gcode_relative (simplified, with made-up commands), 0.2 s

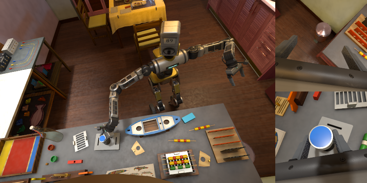R 415 -742 145, 18 -70 -70, -97 -24 -1, 53. L 425 378 285, 64 24 -73, 34 -94 0, 110. Base. Camera 793 -408 1226, -53 5 -85, 33 93 -15

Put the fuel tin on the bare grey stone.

T1 G91 G1 X-5.9 Y-9.5 Z-24.0 A0.1 B-0.1 C-2.1 S51.1
